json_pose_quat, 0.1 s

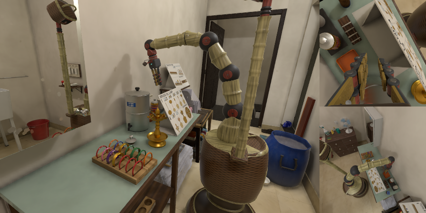R 587 -82 319, -20 -16 -97, -87 48 10, 22. Base. Camera 32 1035 501, 42 -86 -29, -90 -44 2
{"arm": {"position": [0.587, -0.082, 0.319], "rotation": [0.129, 0.512, -0.849, 0.016], "gripper": 0.022}, "base": [0.000, 0.000, 0.000]}

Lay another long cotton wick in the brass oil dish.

{"arm": {"position": [0.590, -0.125, 0.284], "rotation": [0.139, 0.412, -0.901, -0.003]}}
